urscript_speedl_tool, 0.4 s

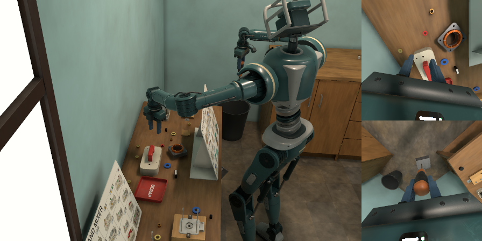R 385 1046 2128, 1 100 0, -57 1 -82, 30. L -109 1133 1572, 0 100 1, 78 1 -63, 41. Base. Camera 1275, 1 56 83, 100 -2 0

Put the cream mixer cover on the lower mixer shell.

speedl(in_tool([0.000, 0.000, 0.000, 0.00, 0.00, 0.00]), a=5) # right
rq_move(255) # right
speedl(in_tool([-0.155, 0.080, 0.019, 0.00, 0.00, -1.06]), a=5) # left
rq_move(159) # left
set_base([0.000, 0.000, 0.000])
